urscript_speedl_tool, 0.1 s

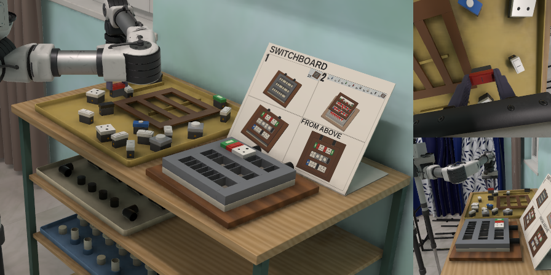R -232 703 1912, 0 100 1, -76 0 -65, 43. Base. Camera 818, 2 41 91, 100 -5 0

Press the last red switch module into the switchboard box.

speedl(in_tool([0.193, -0.023, -0.058, 0.00, 0.00, 0.00]), a=5)
rq_move(178)
set_base([0.000, 0.000, 0.00])
